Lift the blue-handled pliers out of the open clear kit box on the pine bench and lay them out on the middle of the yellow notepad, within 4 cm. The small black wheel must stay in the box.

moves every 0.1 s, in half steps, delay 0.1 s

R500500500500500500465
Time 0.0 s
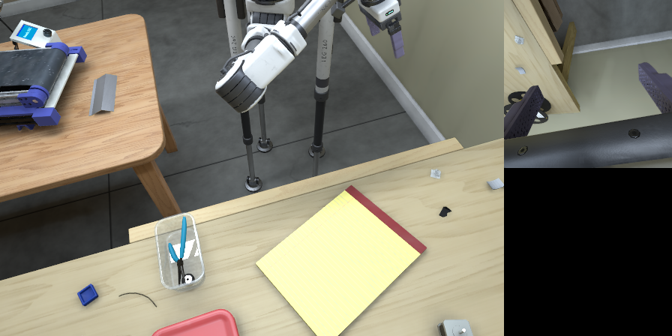C554 R571641438538592497476513596110e482631397

R491502492498498499500
R478504483495496497500e464510507
R454506467490494497500e424506521
R433506455486492497500e406520528
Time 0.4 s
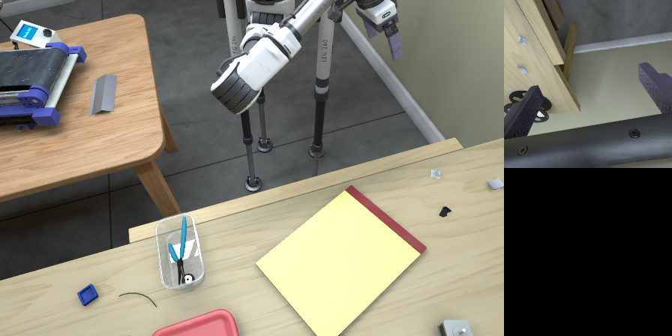C554 R568642435540592495475516595107e480633397

R414508440480490498500e382530542
R402510429473490499500e373540555
R391508420469490501500e363534576
R387506420467490506500e367528590
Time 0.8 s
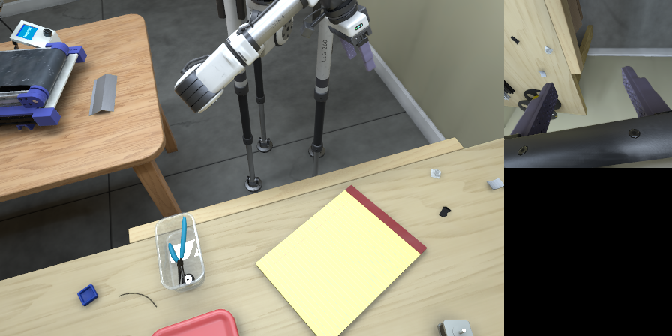C554 R551644423542589484469531590075e457638405

R385508419465490513500e384524595
R385508419463490516500e397516605
R385508419466490520500e410512607
R385504419467492523500e424504606
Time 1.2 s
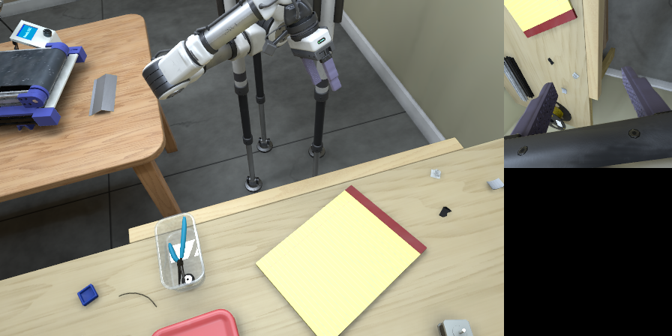C554 R528645406537586466460548578075e433644424

R384506421469492526500e447518585
R382506420473492528500e463532566
R382508420477492528500e471538555
R384508421480492528500
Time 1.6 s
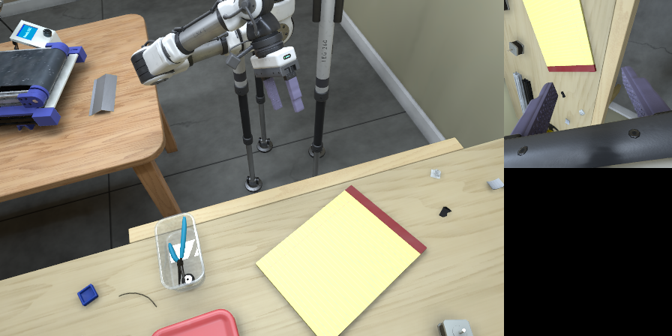C554 R504646390524583450447554565075e420648442

R386510422483492527500
R386510422485490526500
R386512422488490525500e488526534
R386514422491490525500e490518529
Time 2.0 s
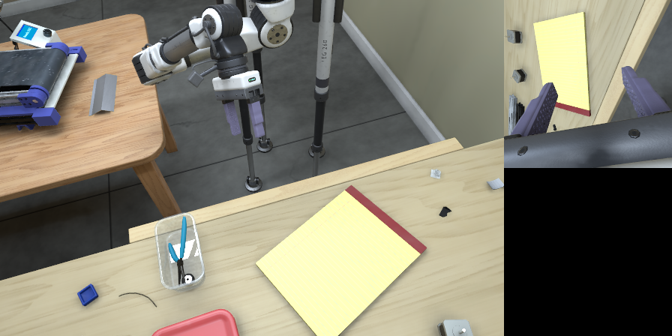C554 R481648375513580442433550555075e416655451

R387516423492488523500e494516522
R388520421493488521500e498520512
R390524422492488518500e498518512
R392528423494486519500
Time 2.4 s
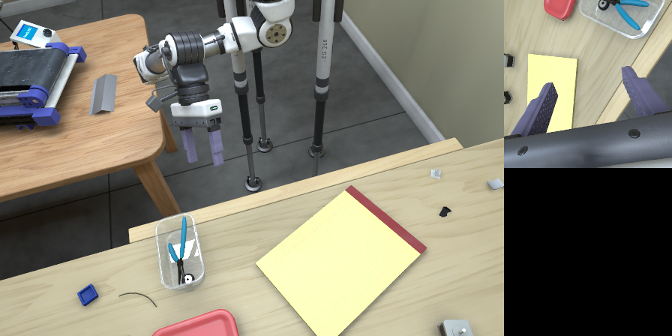C554 R458652359506579439422542547075e415659456

R400528430495486518500
R415532438497488514500
R435528452497492510500
R456522464498494508500
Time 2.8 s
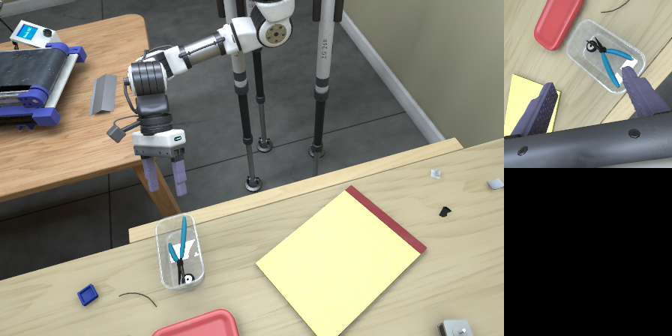C554 R439658346503578437414534538075e415662456

R476514477
R492508489499498502500
hold
hold
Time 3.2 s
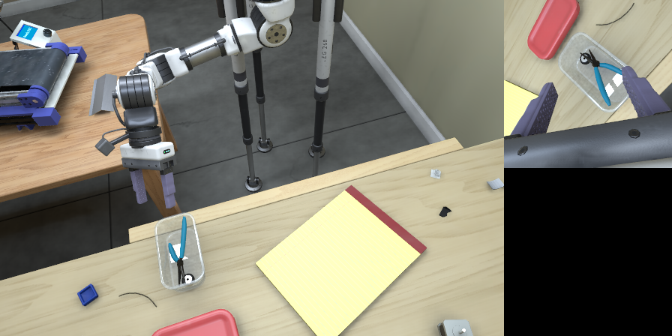C554 R434661343502577436412532536075e416663455

R500498500
hold
R500500500500500500460
R500506496501500498460
R499518490503498495460
R498532483505496487500
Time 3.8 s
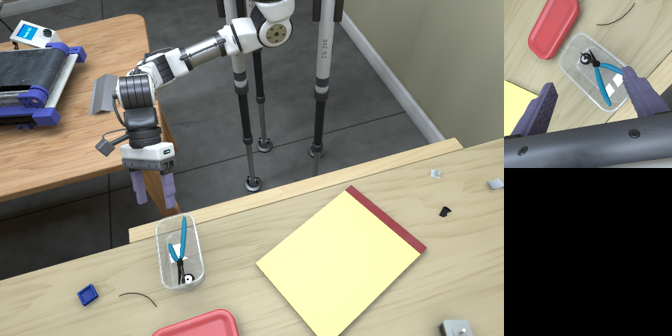C554 R434661342503577436413533536072e416663454

R496546479505494482466
R499558474508492477500
R502570471510492474500e515532478
R506568473509492475500e515528478
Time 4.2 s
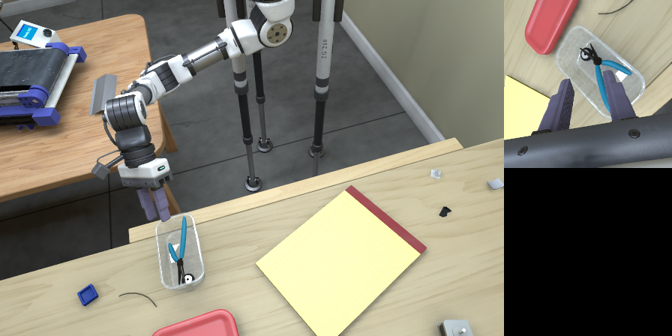C554 R434671338516579441416542534035e418668451

R509560480507494479500e513528485
R510544487503496486500
R508532493
R505518496
